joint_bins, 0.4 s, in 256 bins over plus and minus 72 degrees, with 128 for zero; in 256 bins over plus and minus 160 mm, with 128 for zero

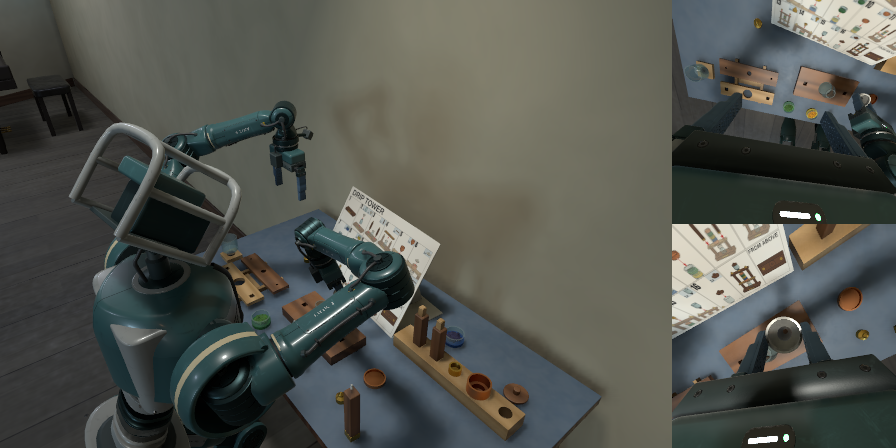R joints 107 9 -102 100 -94 85 -70, 445 10 171, 32 -13 -94, -34 -94 2, 46. L joints 131 44 -106 83 -63 106 -141, 466 267 370, 0 1 -100, 0 -100 -1, 110. Torso joints 282. Base. Camera -98 -717 924, 51 69 -51, 80 -60 -3

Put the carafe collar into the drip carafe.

124 110 126 118 125 124 130 83 128 128 128 128 128 128 128 255 128 128 128 128
